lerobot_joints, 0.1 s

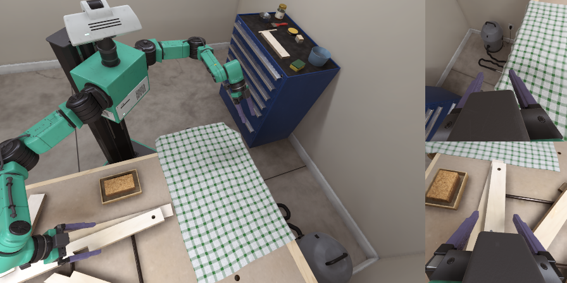R joints 111 111 -94 81 121 -94 -73, 323 -535 81, 43 50 -75, 76 -65 0, 80. L joints 86 52 -75 103 69 -67 32, 623 171 148, 61 -21 -77, -34 -94 -1, 59. Torso joints 708. Camera 630 -544 897, -11 56 -82, 91 39 14
{"right_j1.pos": 110.9, "right_j2.pos": 110.9, "right_j3.pos": -94.2, "right_j4.pos": 81.2, "right_j5.pos": 121.2, "right_j6.pos": -93.8, "right_j7.pos": -73.3, "right_grip.pos": 100, "left_j1.pos": 85.6, "left_j2.pos": 52.4, "left_j3.pos": -74.7, "left_j4.pos": 102.8, "left_j5.pos": 69.2, "left_j6.pos": -67.5, "left_j7.pos": 31.9, "left_grip.pos": 74, "t1.pos": 708.3}

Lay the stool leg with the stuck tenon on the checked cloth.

{"right_j1.pos": 110.7, "right_j2.pos": 111.1, "right_j3.pos": -94.9, "right_j4.pos": 81.3, "right_j5.pos": 121.4, "right_j6.pos": -93.0, "right_j7.pos": -73.8, "right_grip.pos": 100, "left_j1.pos": 85.7, "left_j2.pos": 52.3, "left_j3.pos": -74.7, "left_j4.pos": 102.8, "left_j5.pos": 69.2, "left_j6.pos": -67.5, "left_j7.pos": 31.9, "left_grip.pos": 74, "t1.pos": 708.3}
